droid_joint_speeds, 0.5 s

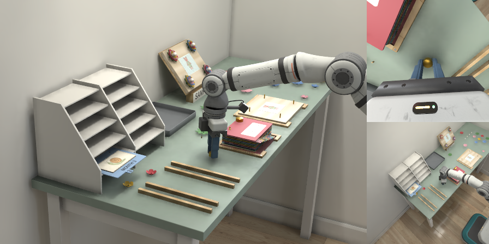R joints 0 45 64 0 70 -38, 733 2 24, 0 0 -100, -62 78 0, 24. Torso joints 352. Base. Camera 153 1552 823, 37 -84 -39, -91 -41 3

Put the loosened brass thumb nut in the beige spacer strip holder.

[0.00, 0.03, 0.00, 0.00, -0.02, 0.02, 1.00, 0.000, 0.000, 0.000, 0.000]
